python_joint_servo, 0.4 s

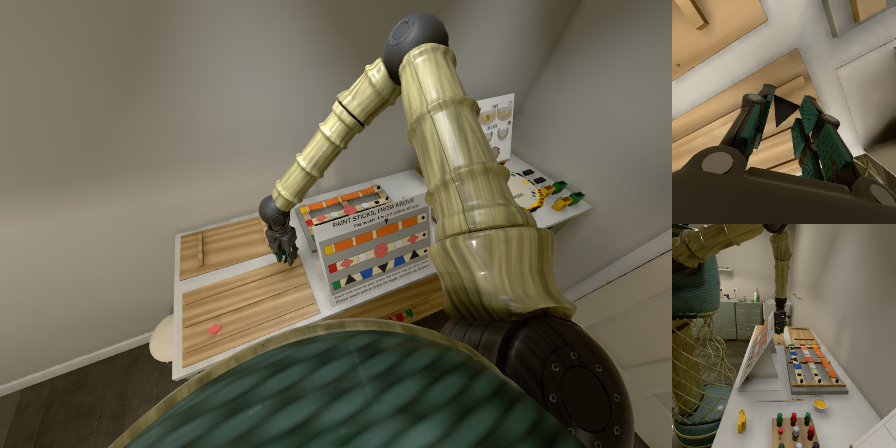R joints 112 24 37 116 -87 -42 -50, 612 -92 94, -1 1 -100, -76 -65 0, 32. Torso joints 823. Base. Head -27 50. Camera 119 -35 818, 58 -29 -76, -45 -89 0
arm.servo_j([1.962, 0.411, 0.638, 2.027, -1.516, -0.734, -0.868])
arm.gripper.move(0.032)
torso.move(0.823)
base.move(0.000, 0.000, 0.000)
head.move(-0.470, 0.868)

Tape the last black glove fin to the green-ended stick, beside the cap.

arm.servo_j([1.989, 0.539, 0.565, 1.949, -1.444, -0.733, -0.601])
arm.gripper.move(0.031)
torso.move(0.825)
